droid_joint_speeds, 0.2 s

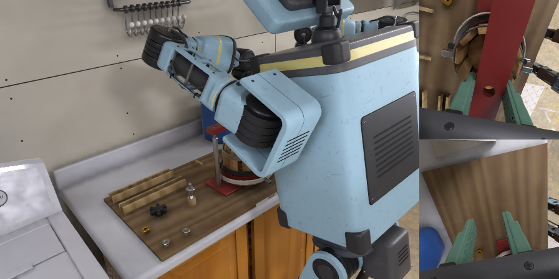R joints 134 70 -115 112 -78 90 -51, 402 -378 266, -1 1 -100, -100 -2 1, 38. L joints 127 11 -107 108 -70 71 0, 359 -8 240, 1 -1 -100, -100 0 -1, 36. Torso joints 497. Base. Camera -461 747 679, 73 -54 -42, -62 -78 -8

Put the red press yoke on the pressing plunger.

[0.00, 0.00, 0.00, 0.01, 0.00, 0.00, 0.00, 0.66, -0.10, -0.03, -0.09, 0.03, -0.13, -0.10, 0.06, 1.00, 0.001, 0.000, 0.000, 0.00]
